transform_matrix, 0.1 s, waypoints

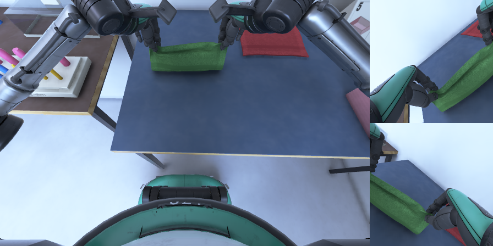R 559 -113 107, 21 8 -97, 97 13 22, 3, tips 16 37 125, 19 54 127, 4 56 127, -13 47 121, -28 49 109. L 557 87 103, 20 -8 -98, -97 14 -21, 2, tips 15 -36 125, 23 -51 126, 4 -55 127, -13 -47 122, -28 -49 109. Base. Head 0 52. Camera 175 0 387, 40 0 -91, 0 -100 0
right matrix: -0.148 0.967 0.207 0.559 0.988 0.133 0.082 -0.113 0.052 0.216 -0.975 0.107; gripper: 0.003; thumb: 0.016 0.037 0.125; index: 0.019 0.054 0.127; middle: 0.004 0.056 0.127; ring: -0.013 0.047 0.121; little: -0.028 0.049 0.109
left matrix: -0.151 -0.968 0.200 0.557 -0.987 0.137 -0.081 0.087 0.051 -0.210 -0.976 0.103; gripper: 0.002; thumb: 0.015 -0.036 0.125; index: 0.023 -0.051 0.126; middle: 0.004 -0.055 0.127; ring: -0.013 -0.047 0.122; little: -0.028 -0.049 0.109
base: 0.000 0.000 0.000
head: -0.001 0.906

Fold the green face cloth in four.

right matrix: -0.144 0.973 0.180 0.542 0.988 0.132 0.076 -0.115 0.050 0.189 -0.981 0.091; gripper: 0.000; thumb: 0.017 0.060 0.116; index: 0.020 0.040 0.121; middle: 0.004 0.048 0.123; little: -0.028 0.050 0.109
left matrix: -0.152 -0.974 0.169 0.541 -0.987 0.142 -0.073 0.089 0.047 -0.178 -0.983 0.089; gripper: 0.000; thumb: 0.017 -0.061 0.115; index: 0.020 -0.036 0.120; middle: 0.005 -0.045 0.122; little: -0.028 -0.050 0.109
head: 0.004 0.907
